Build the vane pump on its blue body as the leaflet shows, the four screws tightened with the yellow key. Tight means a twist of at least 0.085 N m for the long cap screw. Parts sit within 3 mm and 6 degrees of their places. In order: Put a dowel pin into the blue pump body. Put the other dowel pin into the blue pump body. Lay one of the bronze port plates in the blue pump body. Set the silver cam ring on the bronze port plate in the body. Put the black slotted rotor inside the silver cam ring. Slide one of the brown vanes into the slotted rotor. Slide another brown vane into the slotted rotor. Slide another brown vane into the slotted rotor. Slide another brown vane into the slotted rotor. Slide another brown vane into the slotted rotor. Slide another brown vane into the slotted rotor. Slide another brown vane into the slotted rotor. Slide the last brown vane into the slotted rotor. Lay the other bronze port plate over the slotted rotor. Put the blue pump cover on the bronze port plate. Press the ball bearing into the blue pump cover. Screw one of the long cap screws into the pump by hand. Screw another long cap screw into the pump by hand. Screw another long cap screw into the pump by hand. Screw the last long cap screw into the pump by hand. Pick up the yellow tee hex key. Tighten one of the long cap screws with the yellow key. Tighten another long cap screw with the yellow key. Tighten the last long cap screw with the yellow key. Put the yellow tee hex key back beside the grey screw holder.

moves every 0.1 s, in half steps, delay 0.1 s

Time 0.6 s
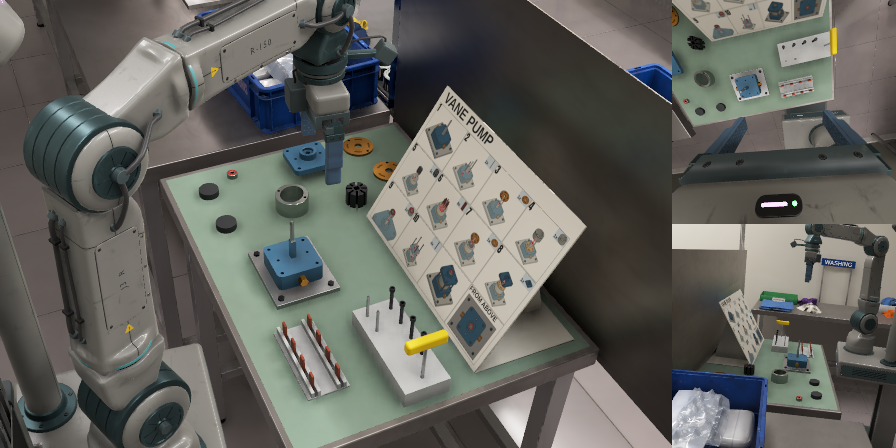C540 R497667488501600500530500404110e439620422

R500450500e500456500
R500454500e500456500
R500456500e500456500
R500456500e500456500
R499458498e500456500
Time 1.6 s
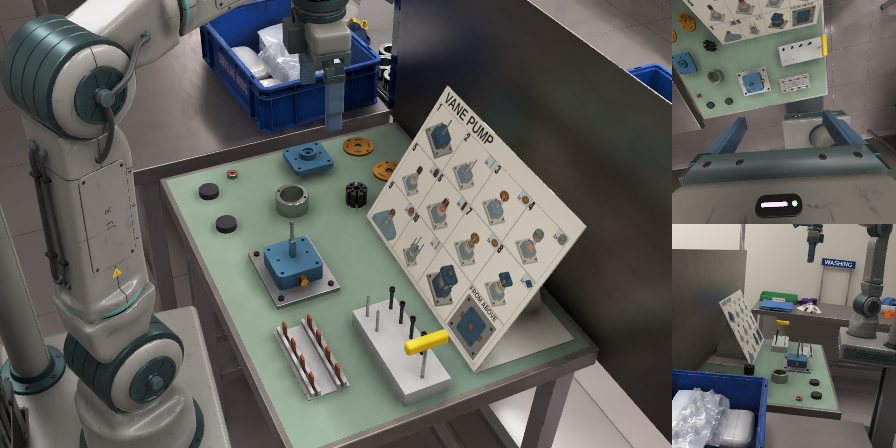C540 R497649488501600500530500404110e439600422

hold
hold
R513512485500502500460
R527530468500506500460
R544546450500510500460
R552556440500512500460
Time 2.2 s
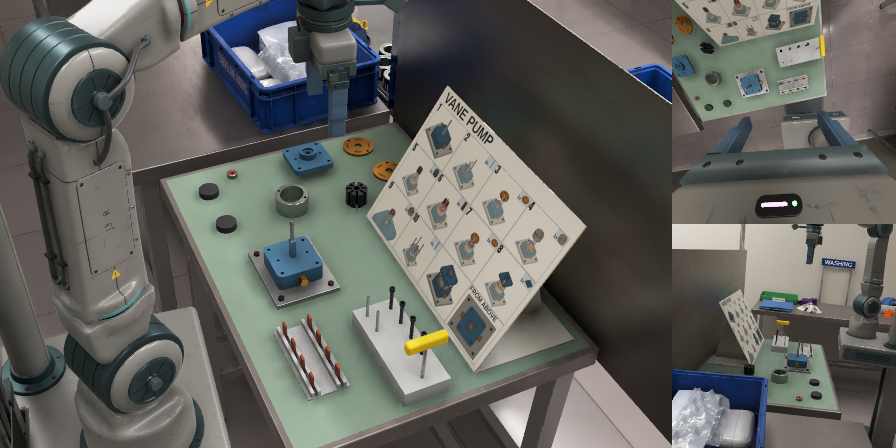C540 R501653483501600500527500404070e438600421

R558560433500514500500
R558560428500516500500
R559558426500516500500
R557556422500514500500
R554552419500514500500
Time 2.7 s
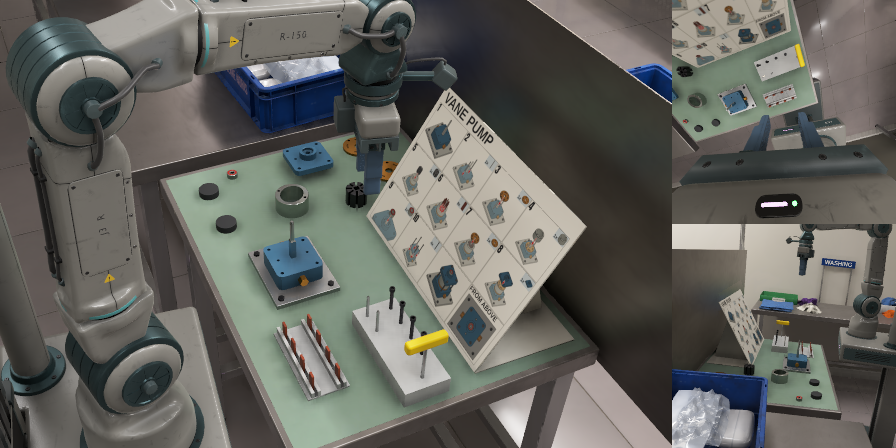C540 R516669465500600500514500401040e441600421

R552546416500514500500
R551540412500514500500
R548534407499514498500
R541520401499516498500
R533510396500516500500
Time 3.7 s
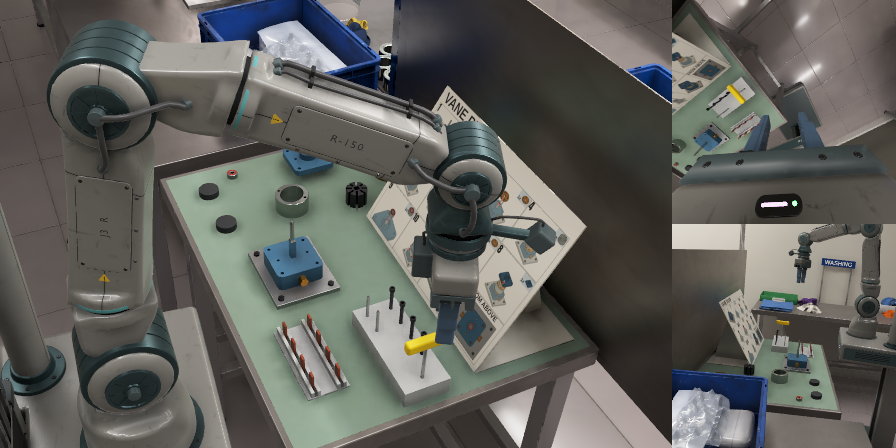C540 R534680413500600500487500401040e450601419

R495500389500516500500
R490498388500516500500
R489500391498514501500
R488500394498514501500
R487500401500514500500
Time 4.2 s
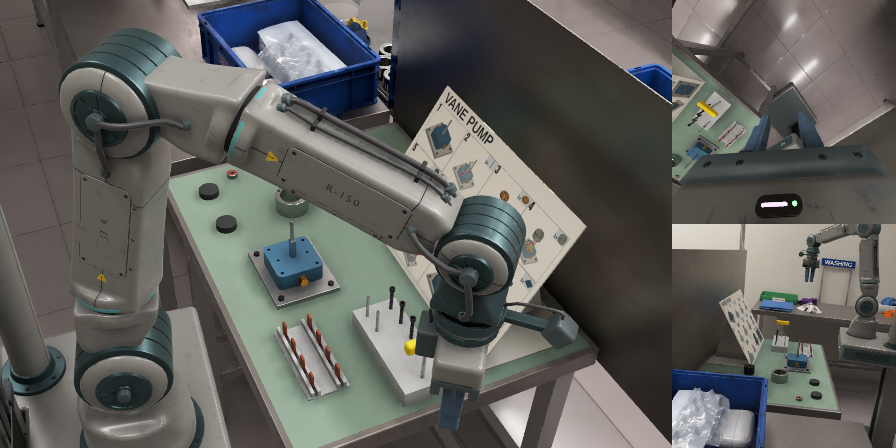C540 R533680383500600500474500403040e455602417

R487500421500510500500
R490500443497506499500
R494500472
R499500492500502500500
hold
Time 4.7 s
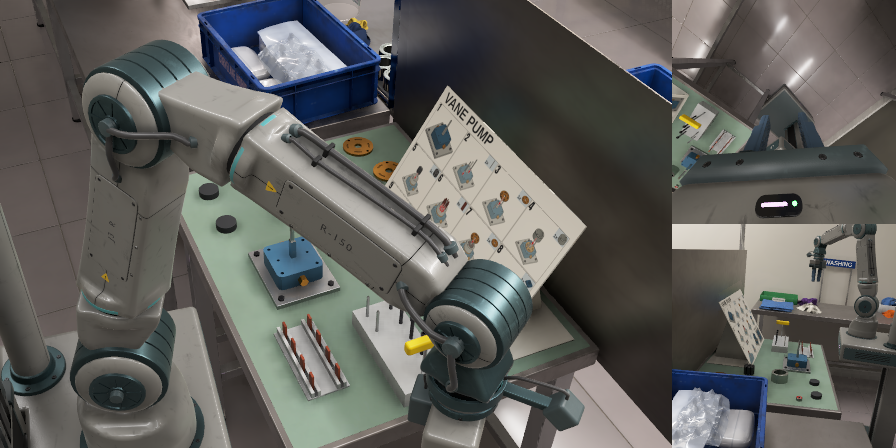C540 R530680367500600500468500405040e458603415

hold
hold
hold
B499500502
B498500508
B496500517
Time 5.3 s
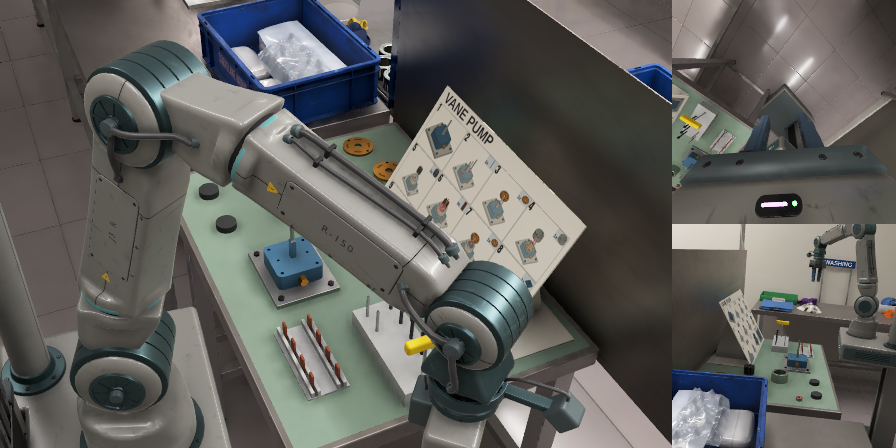C540 R530680368500600500467500405040e458603415

B493500527
B490500536
B488500545
B486499552
R501500502 B485499559
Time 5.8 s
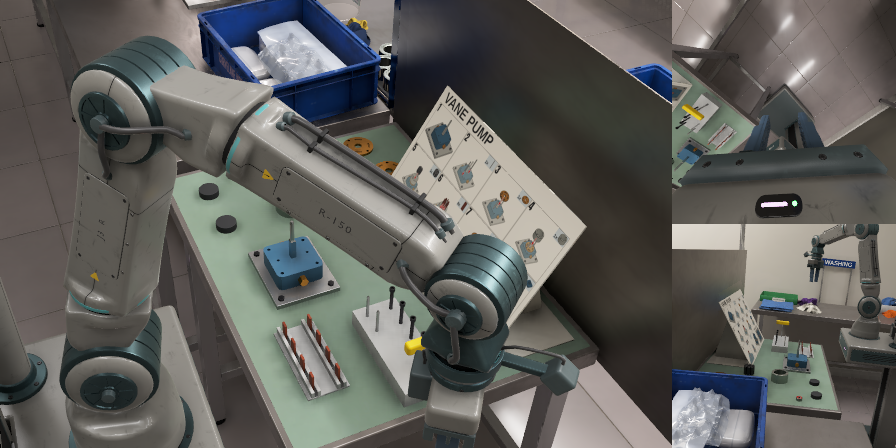C540 R531680379500600500479500402040e453603418

B483499564
B481499570
B480498575
R498498501500498500500 B479498580
R501500502 B478498582
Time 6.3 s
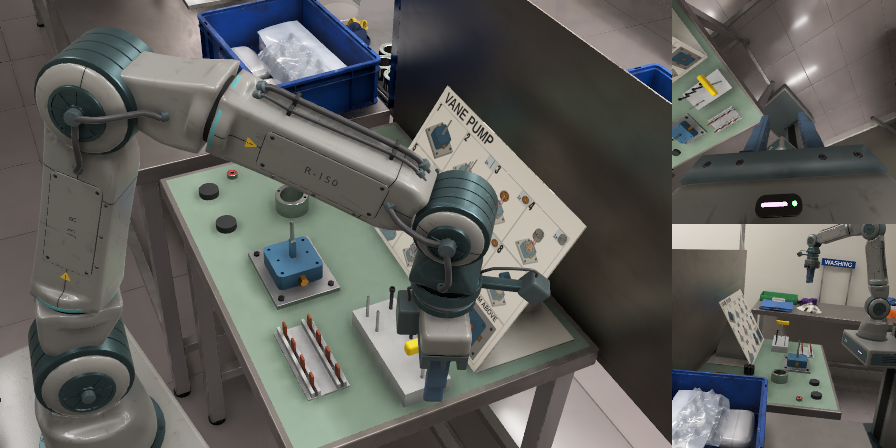C540 R528680401500600500501500400040e445603421

B477498583
B477498584
B478498584
B478498583
B478498580
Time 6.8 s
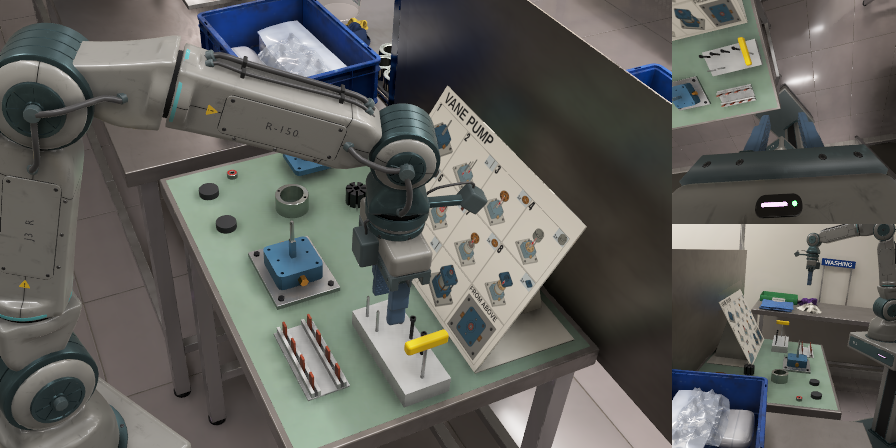C540 R517680429500600500532500405040e431603422

B479498577
B481498573
B482498568
B483498562
B484499555
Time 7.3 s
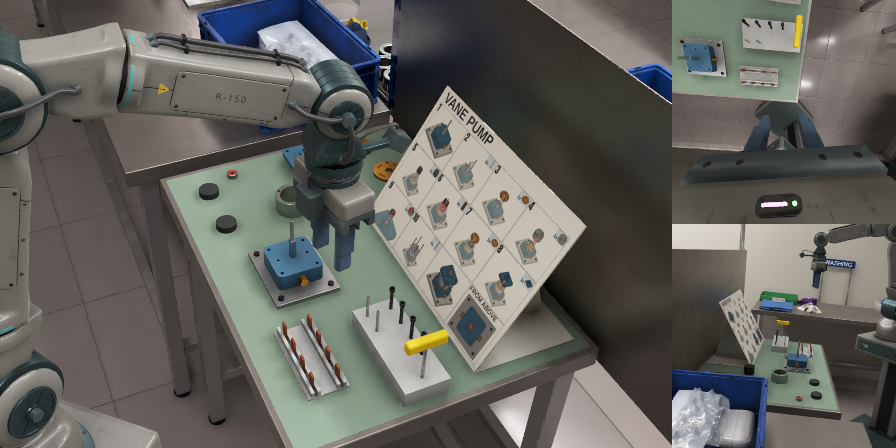C540 R497680452500600500559500420040e417603419

B487499548
R502500499 B489499541
B491499534
B493499525
R502500499500502500500 B496499516
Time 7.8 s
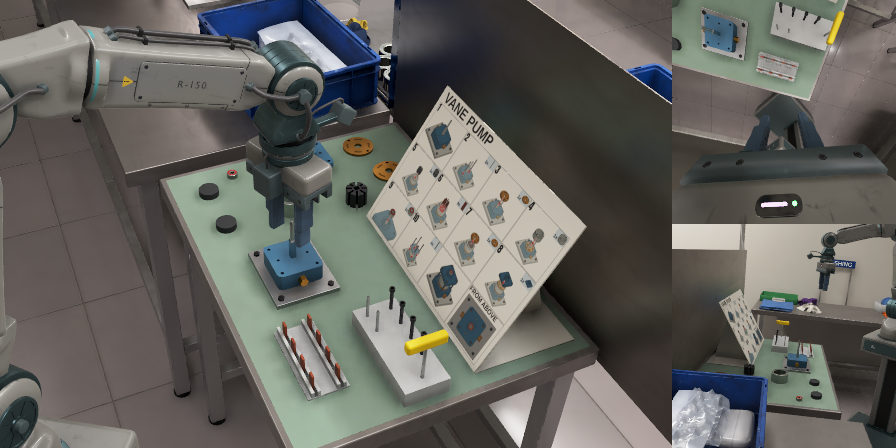C540 R486680460500600500571500429040e412603416

R502500499 B499499508
B505499506
B513499510
B523500520
B533500532
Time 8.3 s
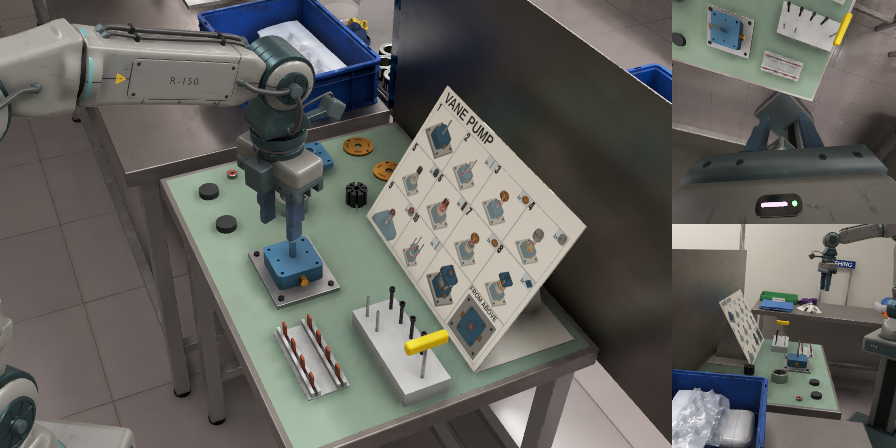C540 R484680464500600500572500431040e411603421

B543501541
R497500503 B551502546
B557503552
B563504555
B567504557
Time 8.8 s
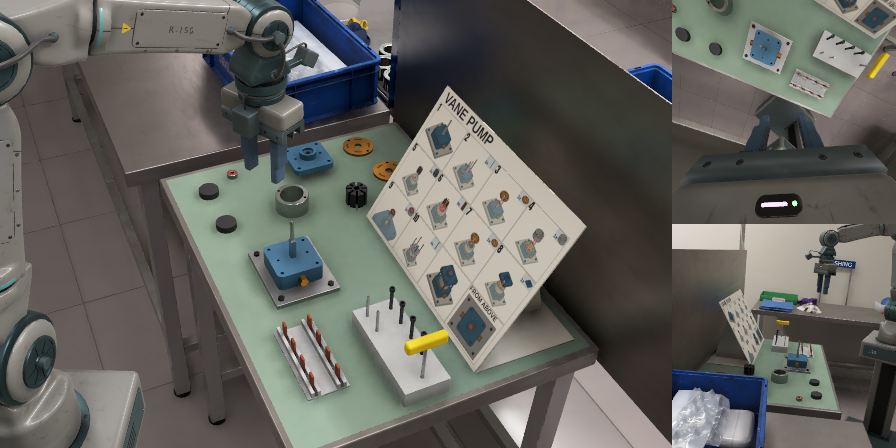C540 R473680501500600500582500442040e407603450

B570504557
B570505557
R500500500 B570505557
B568505555
B564504549
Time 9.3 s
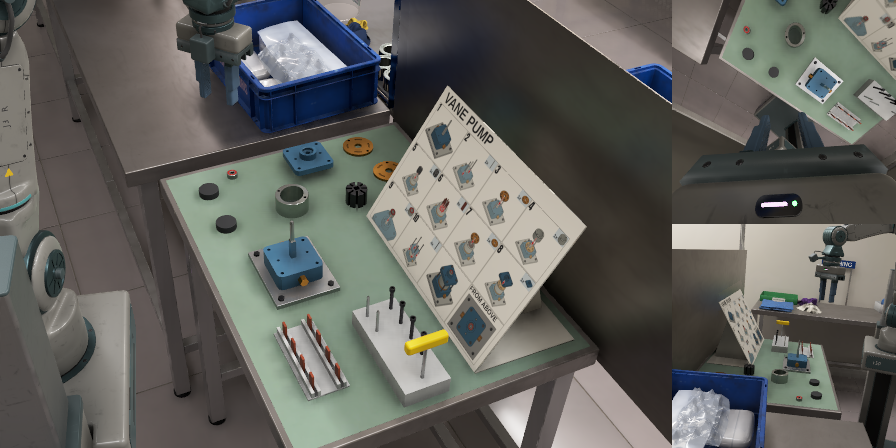C540 R452680547500600500591500458040e398603480

B559504545
B553503539
B545503533
B537502525
B527502518
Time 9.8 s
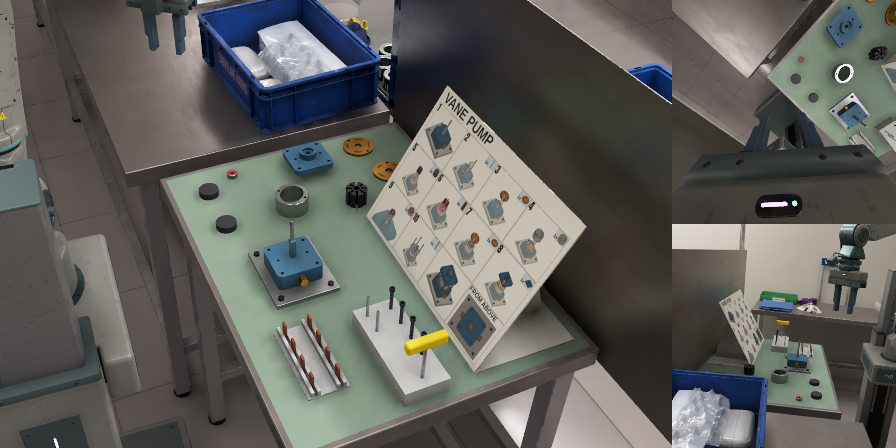C540 R426681585500600500597500474040e384603509

R503500497 B517502510
hold
R503498497 B501502495
B500502488
B501502479
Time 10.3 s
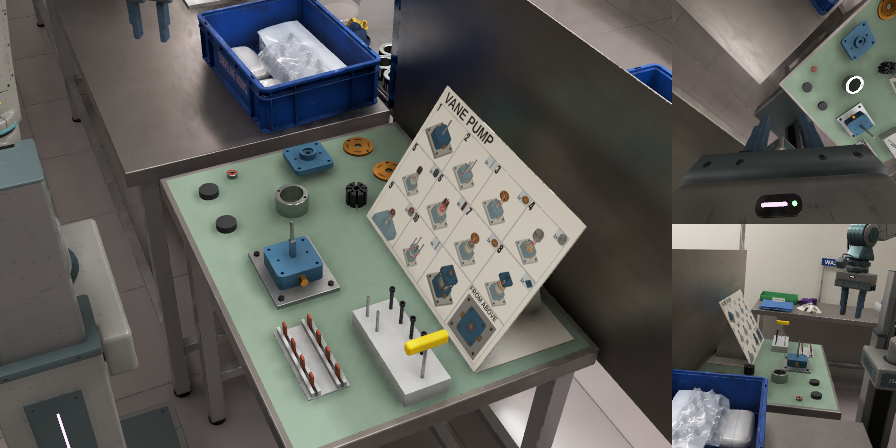C540 R420680593500600500597500477040e380603517

B501501469
R502500499 B502501459
B503501451
B503501443
B503501436
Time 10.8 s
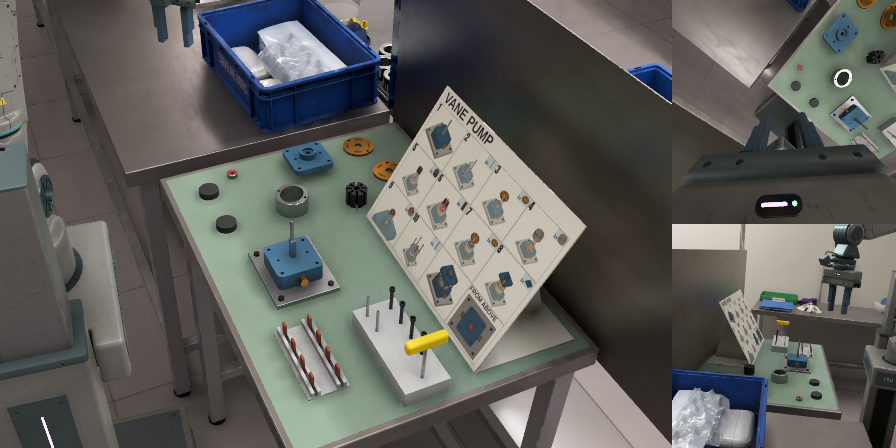C540 R435680587500600500593500463040e385603518

B503501430
R502500499 B504501425
B504501419
B504501416
B504501414
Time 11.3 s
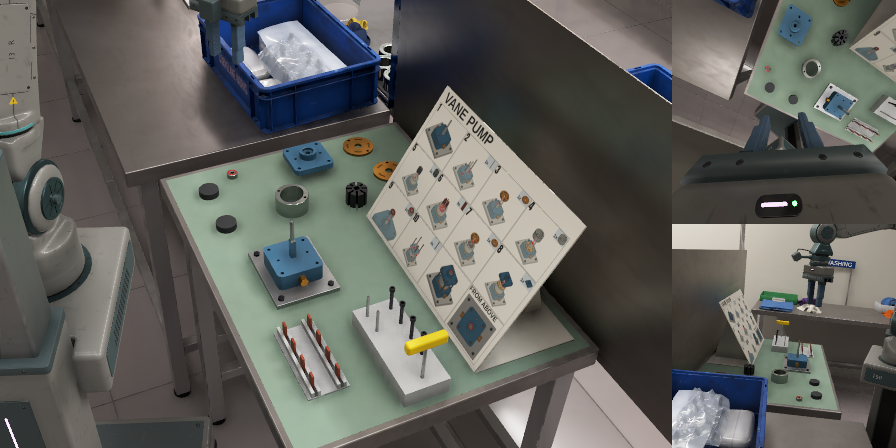C540 R461680571500600500580500440040e395603517

B505501414
R500500500 B505501413
B505501414
B504501416
B504502420
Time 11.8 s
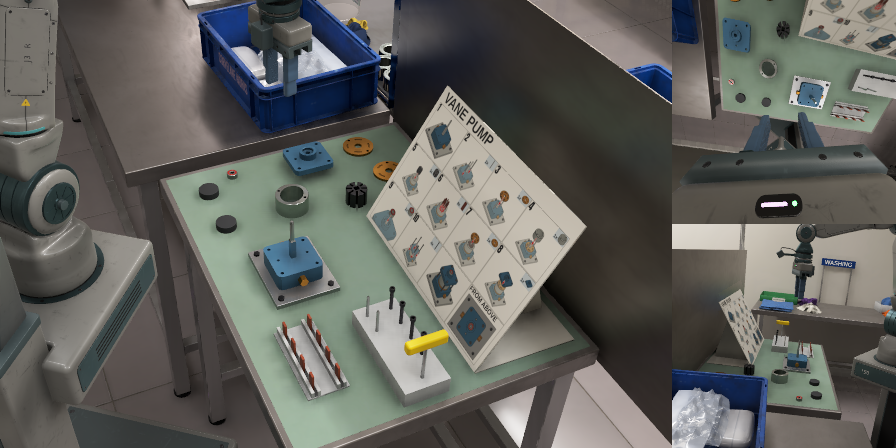C540 R484680545500600500558500419040e405603514

B504502425
B505502431
B504502437
B504502444
B503502452
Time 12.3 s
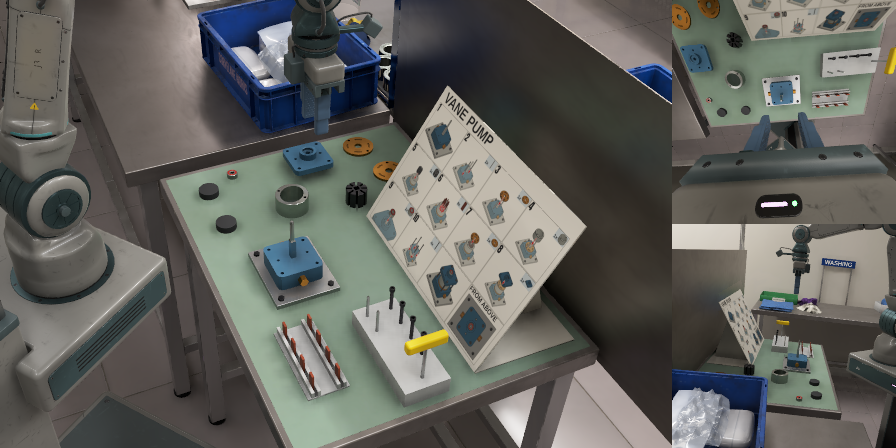C540 R496680519500600500536500407040e411603509

R499500503 B503502462
R499500503 B503502471
B503502481
B502502490
R499500503
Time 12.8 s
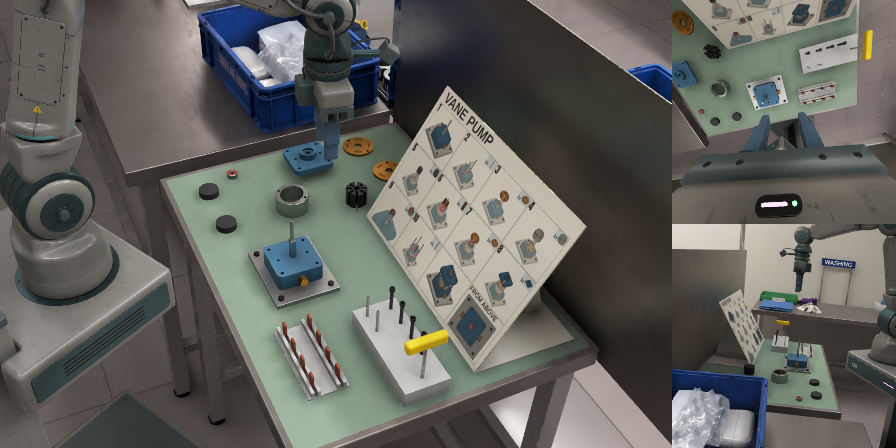C540 R499680507500600500525500403040e414603507

hold
hold
hold
hold
R503500497500500500477 B500500500
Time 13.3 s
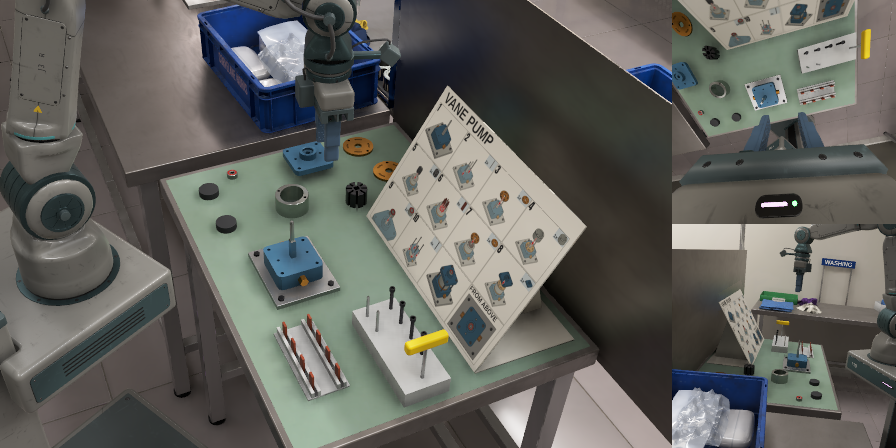C540 R499680507500600500525500403040e414603507

R517496484500502500500
R535494465500506500500
R556502445500508500500
R567516433500510500500
R560548438500512500500
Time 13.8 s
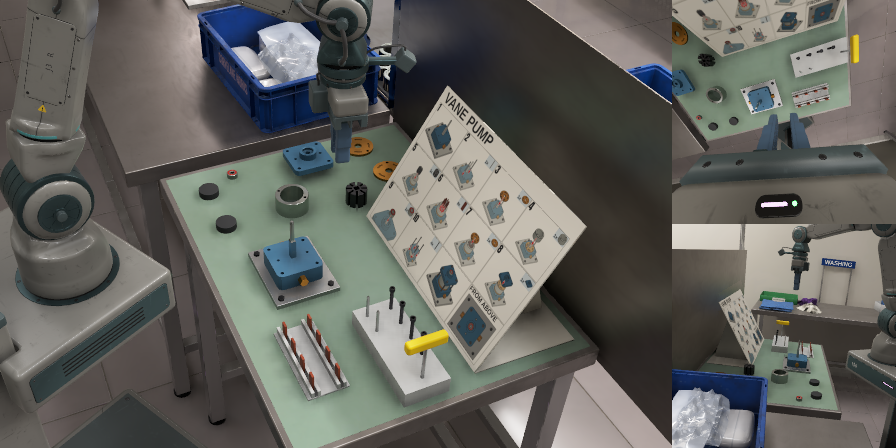C540 R506680501500600500522500402017e420605509

R545580454499512498500
R525602473499510498500
R510610489500510500500
R503614497500512500500
R502614499499512498500
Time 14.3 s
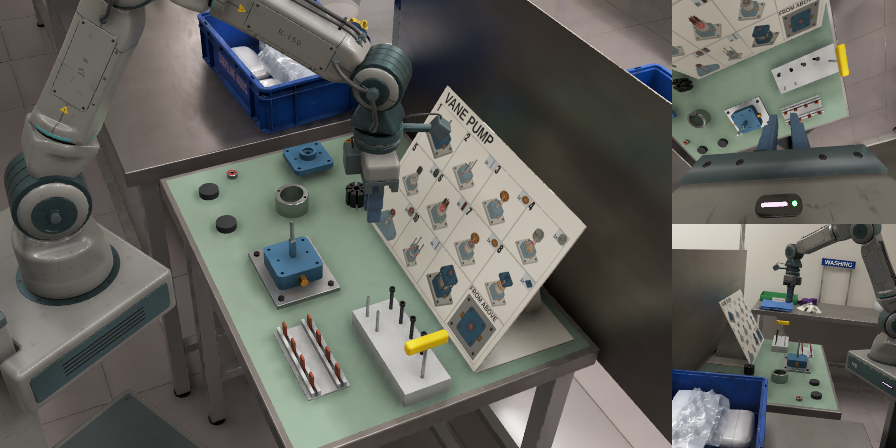C540 R516701490499600500512500401017e437612512

R500612500499512498500
R498608501499512498500
R498594501500510500500
R500574500500508500500
R500550500
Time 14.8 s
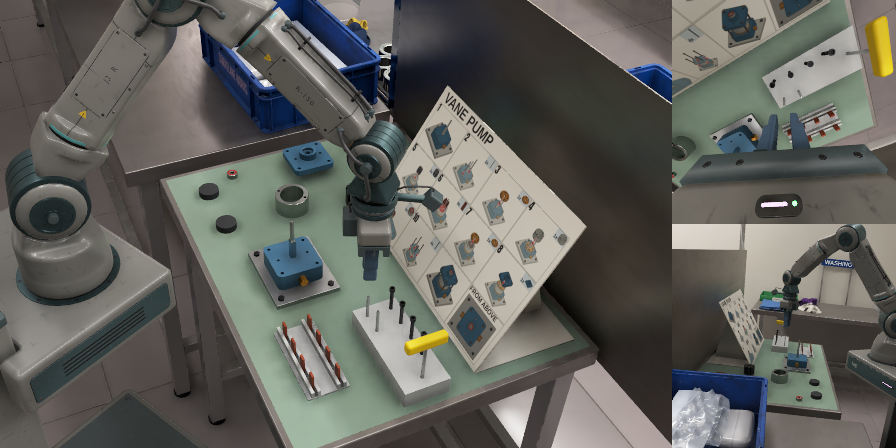C540 R517730490500600500501500400017e449620514

R500532500
R500518500500502500500
R500512500
hold
hold
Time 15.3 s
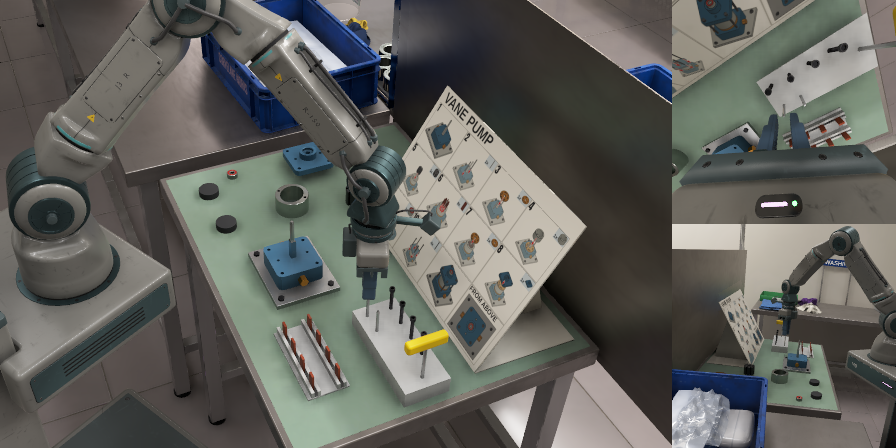C540 R517739490500600500498500400017e454624515

hold
R499512498
R499526498499500498500
R500530500
R498526501
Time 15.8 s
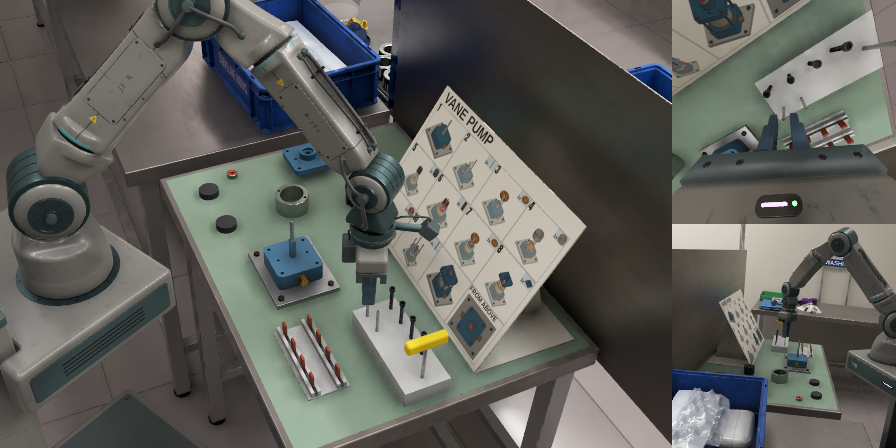C540 R517742490500600500498500400017e455625515

R498514501
R500504500
hold
hold
R500500500500500500483
hold
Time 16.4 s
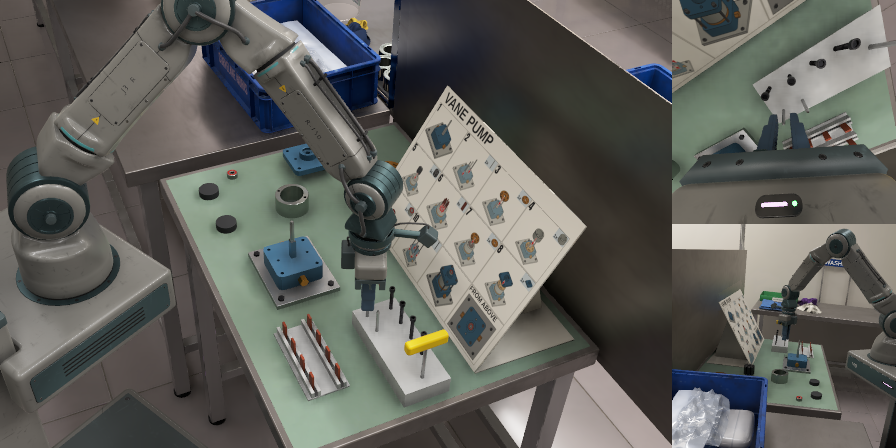C540 R516745490500600500499500400004e457626515

hold
hold
R500486500
R500464500e482486508
R494442511
R480428529
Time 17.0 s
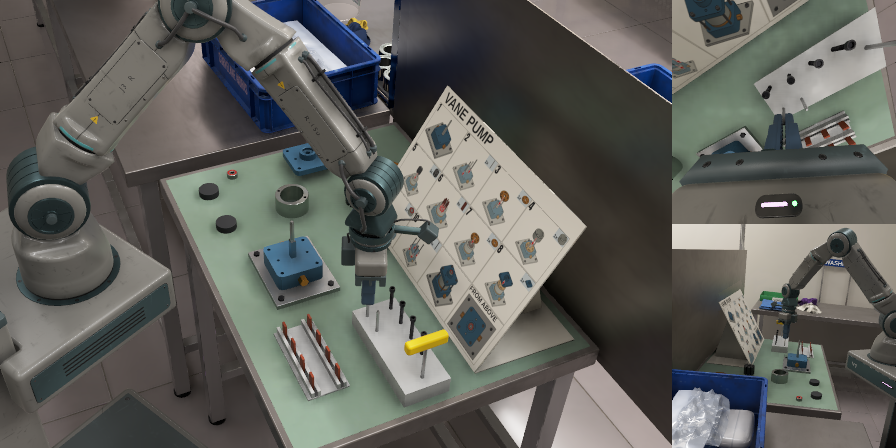C540 R517741490500600500499500400004e455625515

R461434555
R445458574
R438482587
R436494592
R438500588
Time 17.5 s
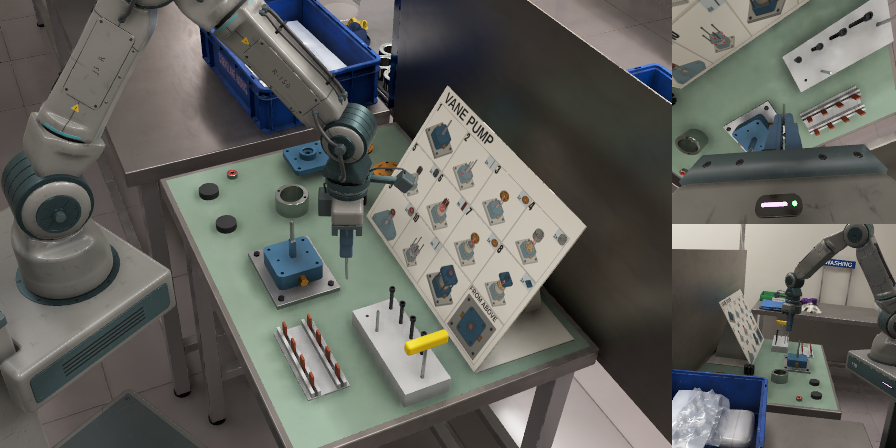C540 R504728507501600499498499400003e435613521

R444502577
R456504563501500502500
R468504547
R478508529
R487510519
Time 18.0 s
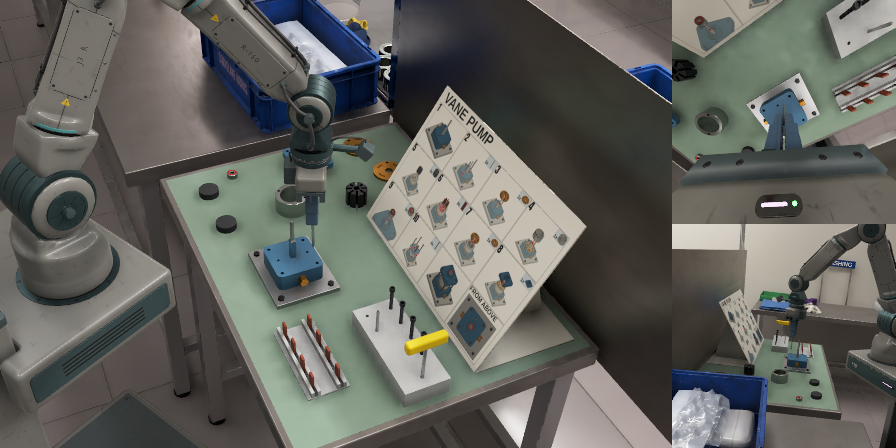C540 R493729523500600500498500400003e428610524

R491510510
R498508505
R501506502
hold
hold
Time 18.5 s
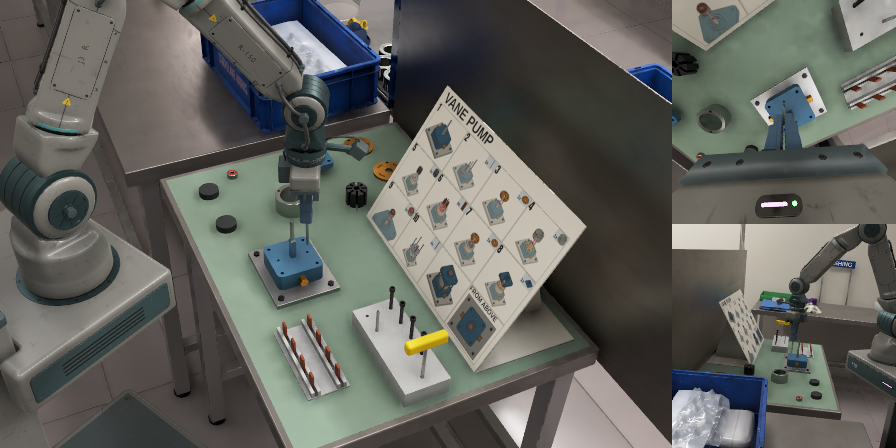C540 R491731526500600500499500400003e428611526

hold
R499512498501500502500
R499522498
R500524500499500503500
R498516501
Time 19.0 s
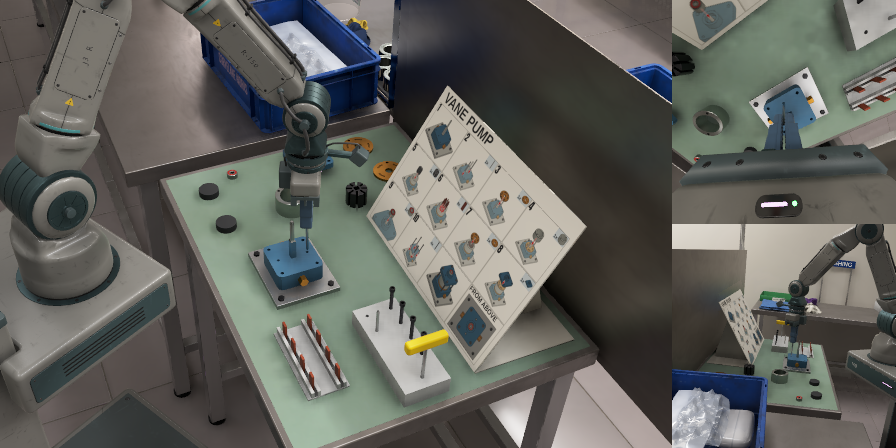C540 R491734526499600500498500400003e430612526

R500508500
hold
R500500500
hold
hold
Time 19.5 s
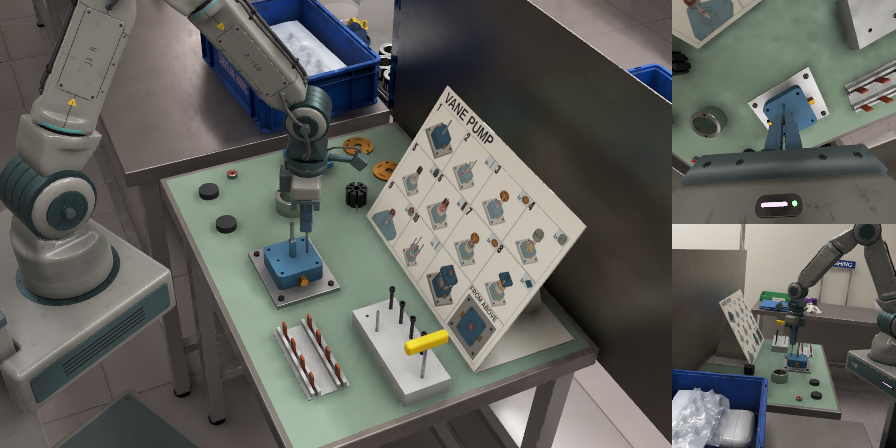C540 R490736526498600500499500400004e431613527

R500504500
R500508500
R499512498
R499516498
hold
hold
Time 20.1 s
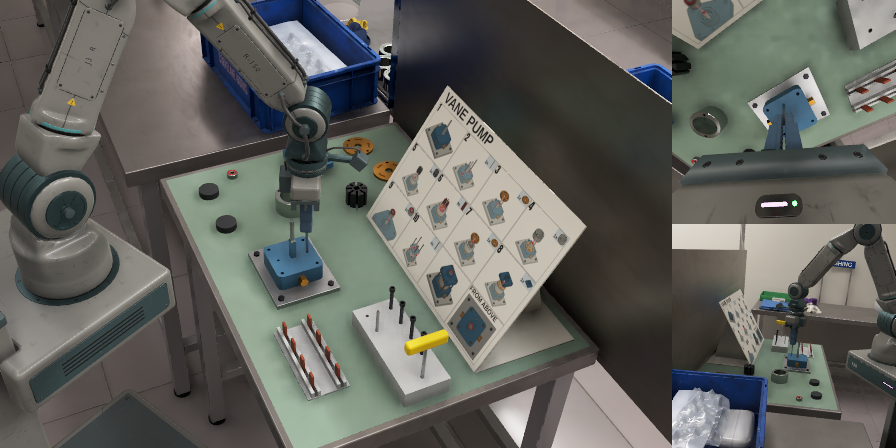C540 R491736526499600500499500400004e432613527

R498516501
hold
R497514499
R497504499
R500496500501500502510
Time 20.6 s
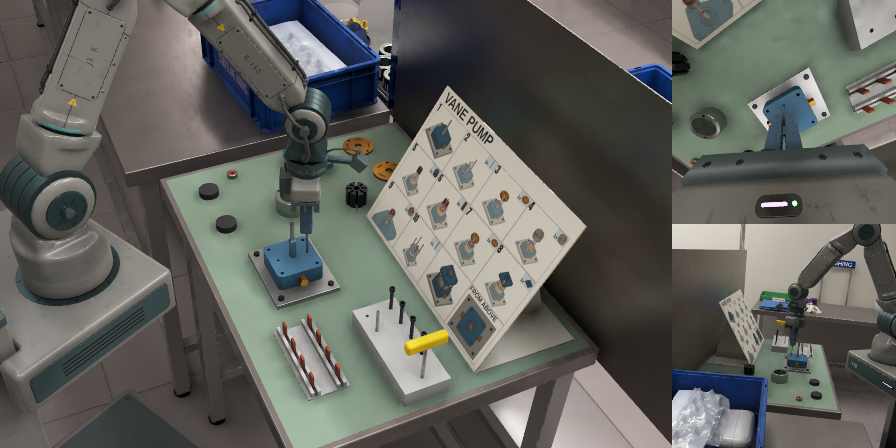C540 R491737526499600500499500400004e432613527

R500496500501500502508
hold
hold
R500498500
R500490500
R500480500
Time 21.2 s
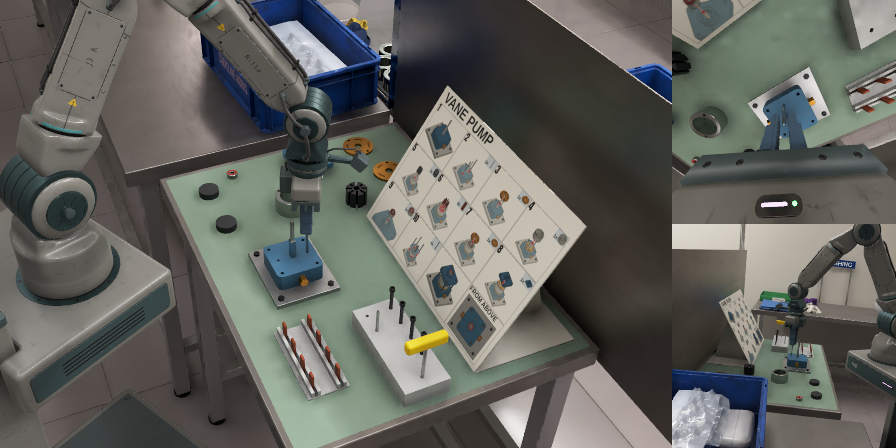C540 R490736526498600500499500400012e431613527

R500476500
R498480501
R500488500
hold
hold
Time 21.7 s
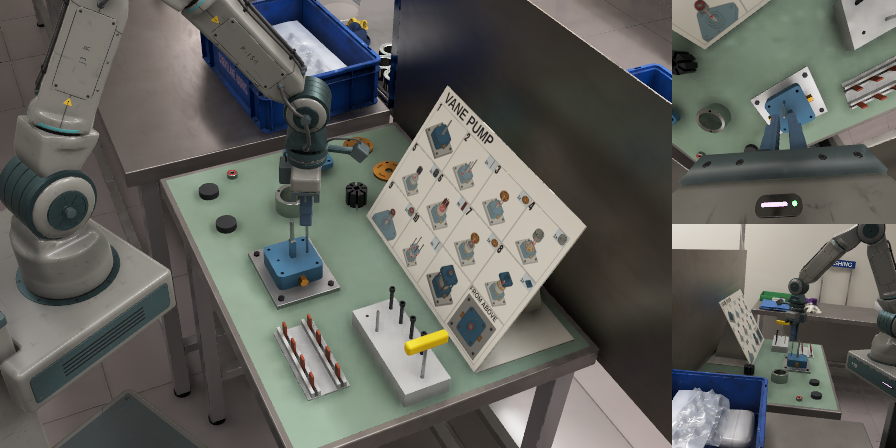C540 R491731526498600500499500400012e428611525

hold
R498500501500500500488
hold
R500500500
hold
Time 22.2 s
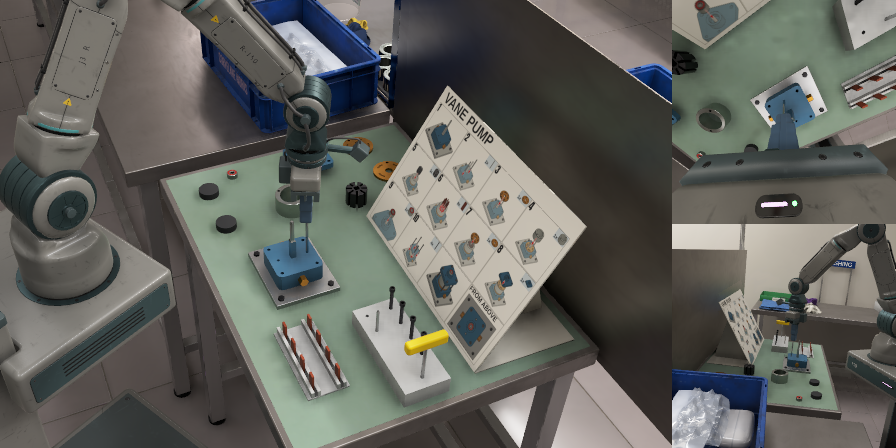C540 R490731526498600500499500400000e428611525

R500504500
R500510504
R500518504
R499520503
R497526499
R499530498
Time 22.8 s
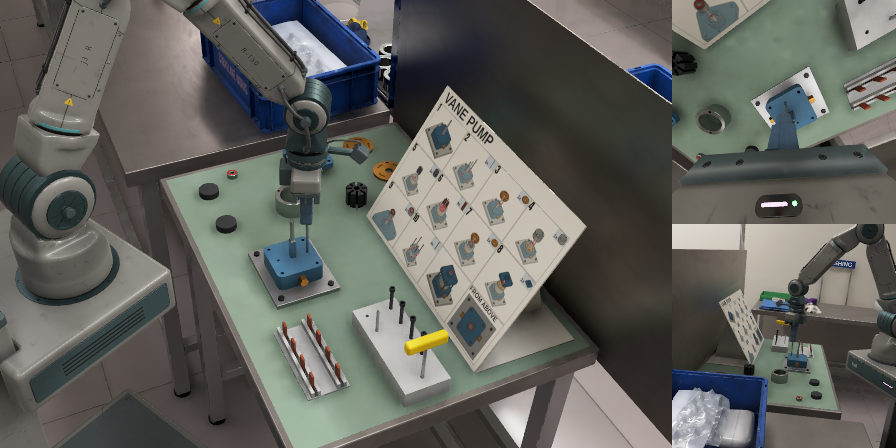C540 R490733527499600500499500400000e430612526

R497530499
R498528501
R498526501
R498524501
R498524501
